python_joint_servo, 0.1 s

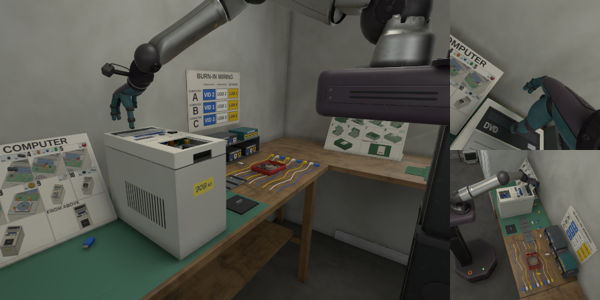R joints 1 68 41 71 72 -37 -89, 742 222 307, 19 0 -98, 98 0 19, 83, tips 16 -3 125, 24 95 126, 6 96 126, -10 40 66, -21 39 60. Torso joints 895. Base. Camera -26 614 422, 63 -73 -26, -76 -65 0
arm.servo_j([0.016, 1.188, 0.707, 1.236, 1.254, -0.652, -1.548])
arm.gripper.move(0.083)
arm.move_thumb(0.016, -0.003, 0.125)
arm.move_index(0.024, 0.095, 0.126)
arm.move_middle(0.006, 0.096, 0.126)
arm.move_ring(-0.010, 0.040, 0.066)
arm.move_little(-0.021, 0.039, 0.060)
torso.move(0.895)
base.move(0.000, 0.000, 0.000)

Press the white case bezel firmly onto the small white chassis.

arm.servo_j([0.006, 1.218, 0.692, 1.218, 1.219, -0.642, -1.515])
arm.move_thumb(0.015, -0.002, 0.125)
arm.move_index(0.024, 0.096, 0.126)
arm.move_middle(0.006, 0.096, 0.125)
arm.move_ring(-0.010, 0.040, 0.067)
